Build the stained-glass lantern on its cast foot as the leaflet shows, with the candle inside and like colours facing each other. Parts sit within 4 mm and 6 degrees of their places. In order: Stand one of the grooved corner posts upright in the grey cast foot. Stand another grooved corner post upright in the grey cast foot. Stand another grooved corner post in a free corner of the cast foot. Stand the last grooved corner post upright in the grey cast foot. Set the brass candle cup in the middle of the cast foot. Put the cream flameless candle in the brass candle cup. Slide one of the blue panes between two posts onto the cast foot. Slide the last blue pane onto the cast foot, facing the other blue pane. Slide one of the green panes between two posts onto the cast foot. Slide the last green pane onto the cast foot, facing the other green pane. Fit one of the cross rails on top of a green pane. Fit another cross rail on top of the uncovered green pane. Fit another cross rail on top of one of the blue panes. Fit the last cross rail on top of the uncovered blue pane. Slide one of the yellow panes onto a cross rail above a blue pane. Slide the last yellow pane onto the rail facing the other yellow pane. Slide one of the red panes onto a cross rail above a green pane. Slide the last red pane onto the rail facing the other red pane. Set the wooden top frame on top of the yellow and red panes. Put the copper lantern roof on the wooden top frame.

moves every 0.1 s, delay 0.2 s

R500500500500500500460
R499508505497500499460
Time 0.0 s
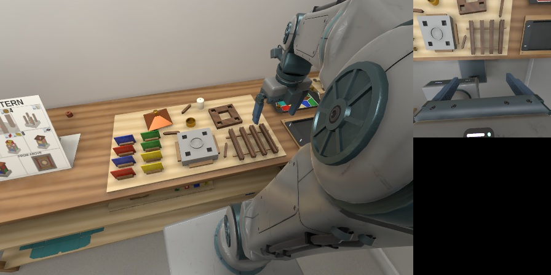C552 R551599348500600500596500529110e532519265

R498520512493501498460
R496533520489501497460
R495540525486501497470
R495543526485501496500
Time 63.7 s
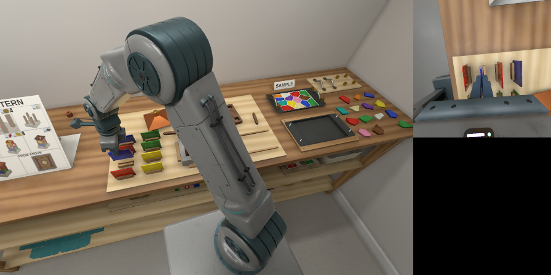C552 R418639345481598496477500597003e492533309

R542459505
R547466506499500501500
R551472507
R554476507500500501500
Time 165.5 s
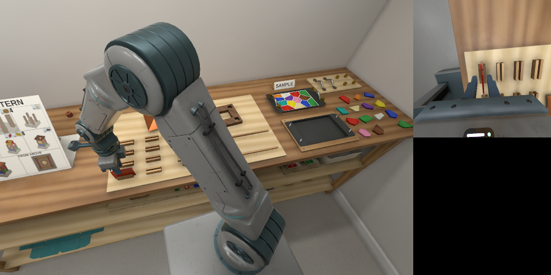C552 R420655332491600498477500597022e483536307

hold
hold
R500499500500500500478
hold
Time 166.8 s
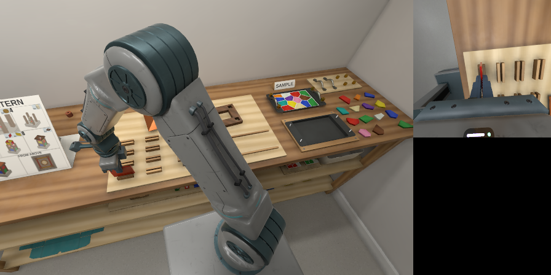C552 R421649333491600498480500598003e488532304

R526476514501520501500
R527482515501520500500
R526483515500520500500
R526483514500520500500
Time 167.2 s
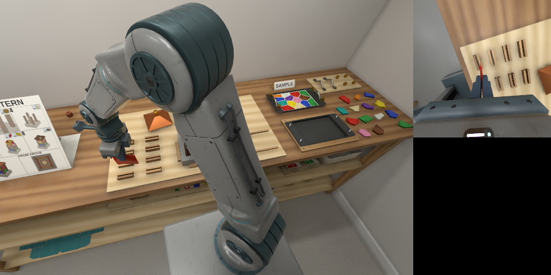C552 R430637338490599501505499600003e497527298

R527482514500520501500
R527482515501520501500
R526483515501520501500
R526483515501520500500
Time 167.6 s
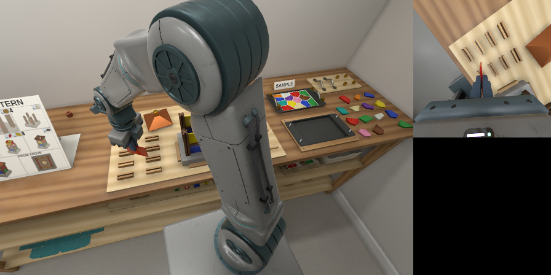C552 R441630344489599504532500595003e505523294

R526482514500520500500
R527482514500520501500
R527482515500520501500
R527483515501520501500
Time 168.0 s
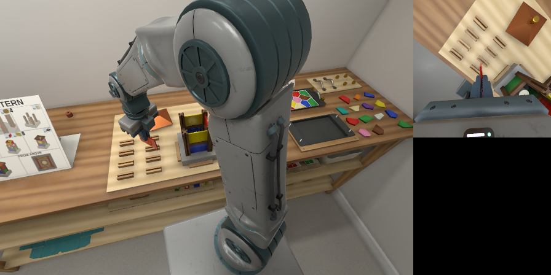C552 R451623349490599507557499582003e512521290

R526482515501520500500
R527483514501520500500
R527482514500520500500
R526483514500520501500
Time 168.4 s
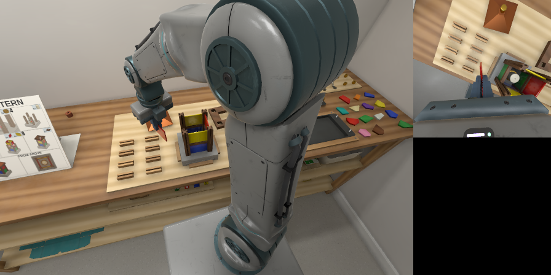C552 R462616355492599511577499563003e517520287

R526482515501520501500
R526483515501520501500
R525486514501519500500
R519500510500514500500
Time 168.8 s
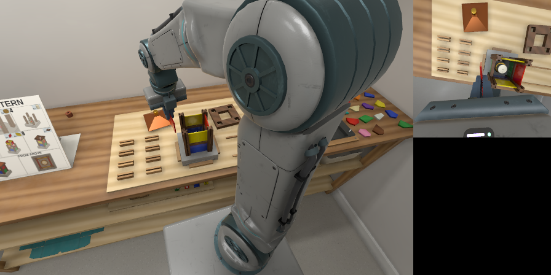C552 R472609361494599514592500539003e521519284

R511514505500508500500
R505515502
hold
R500500500
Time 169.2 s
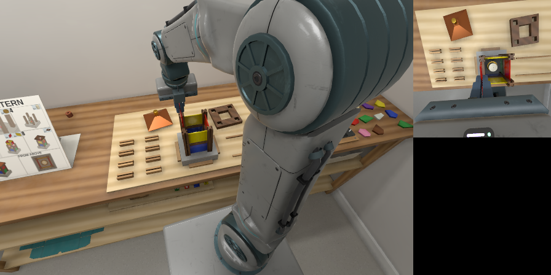C552 R479610365496599514597501523003e521519285

hold
hold
R500502500
R500504500
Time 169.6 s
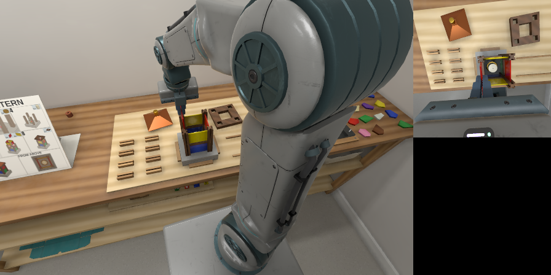C552 R479611365496599515597501523003e521519285

R500505500
R500505500
R501504499
R501503498
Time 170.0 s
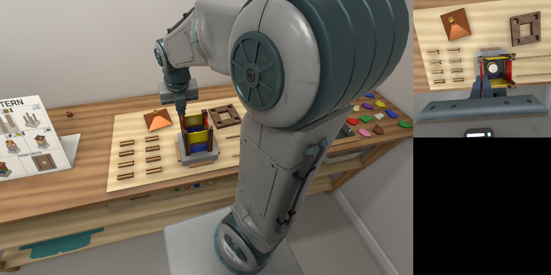C552 R479612365496599515597501523003e521519286

R500503500497501499500
R499505501494500498500
R499512503
R500520501498500499500
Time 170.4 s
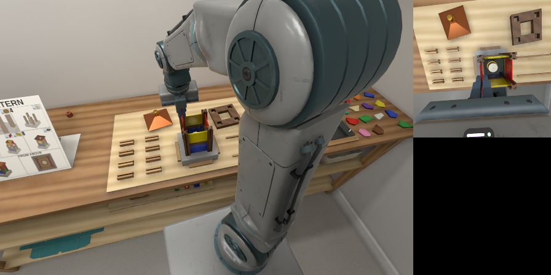C552 R479615365498600510597500523003e519520288

R501529500
R500534500
R500531501
R500522500
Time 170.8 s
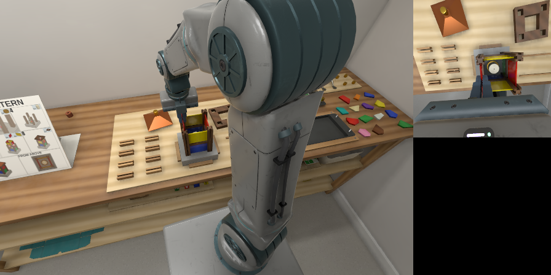C552 R479625365498600509597500522003e515521293

R500511500
hold
hold
R500500500500500501519
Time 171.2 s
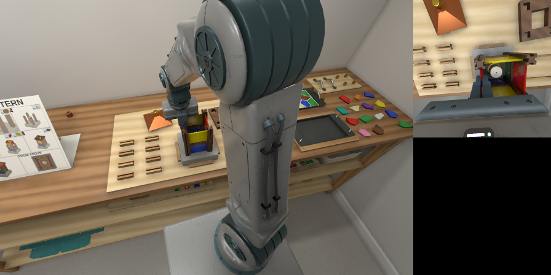C552 R479631365498600509597500522003e513522296

hold
R501500500500500500500
hold
hold
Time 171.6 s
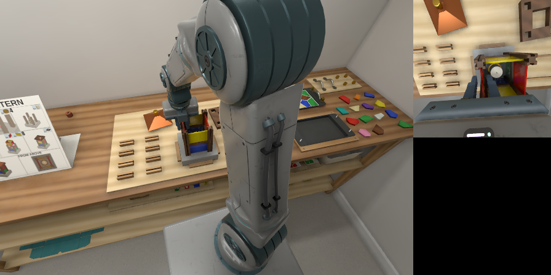C552 R479631365498600509597500522022e513522296

hold
R501482501
R503465505
R511458516499499500500
R520466528498498500532
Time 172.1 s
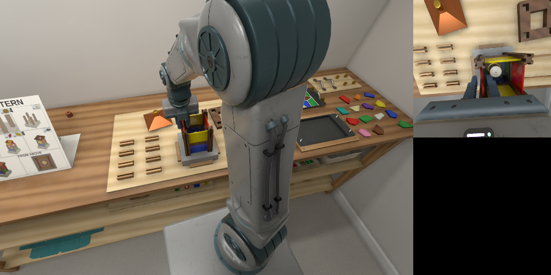C552 R480624366498600509597500523022e515521293

R528485539498498499500
R533503544498498499500e488509530
R534515546497498499500
R533518547497497499500
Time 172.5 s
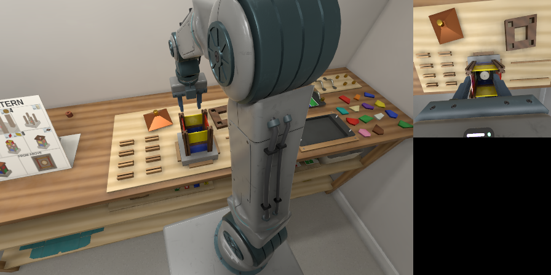C552 R490616380498600506597500525054e514523299

R533521545498497500500
R533524543498497500500
R530531540
R526539536499498499500
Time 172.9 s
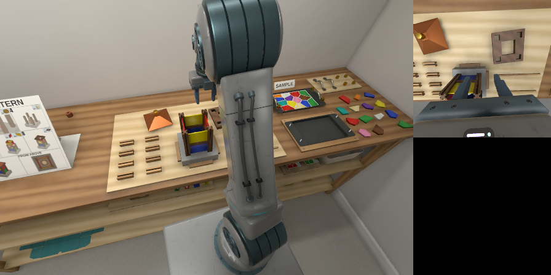C552 R504626400498600502596501530054e511530317

R520547528
R515551520499499499500
R508549512
R504543506
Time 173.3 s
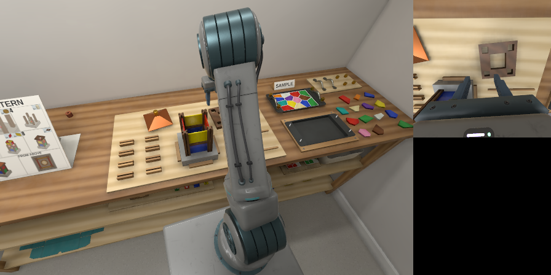C552 R511642410499600500595501531054e511541333

R501526502
hold
R500500500
hold
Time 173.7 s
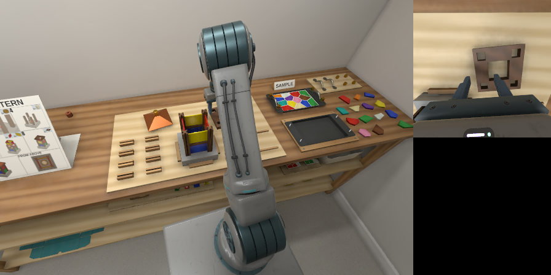C552 R512654412500600500595500531054e510546339

hold
R500511500
R499522500500499500500
R499530500
R500526500
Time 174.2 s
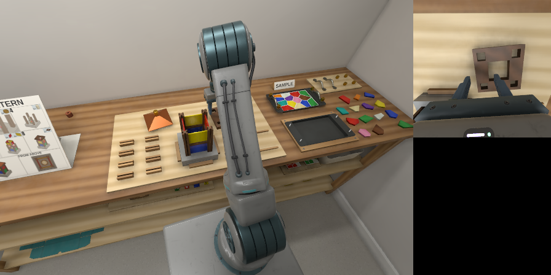C552 R512658412500600500595500531054e510548341

R501518499
R500509500
R500503500
hold
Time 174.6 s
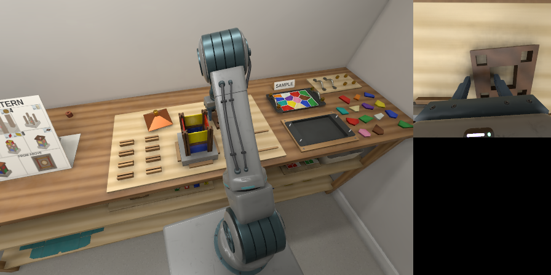C552 R512666412500600500595500532054e510551344

R500500500500500500471
hold
hold
hold
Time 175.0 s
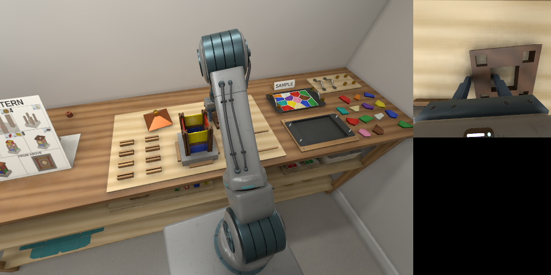C552 R512666412500600500595500532036e510551344

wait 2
R500482500
R500463500
R500446500
R500442499
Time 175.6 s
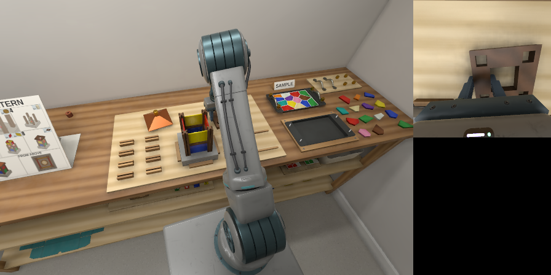C552 R512660412499600500595500532036e511548341

R498439497e500478474
R496440493500501500500
R489444484
R483450476500501500500
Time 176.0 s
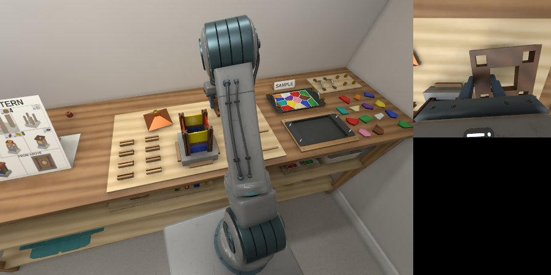C552 R512639411499600500595500532036e511539331

R476459466500502500500
R471469459
R467480454499502500500
R466488452499502500500
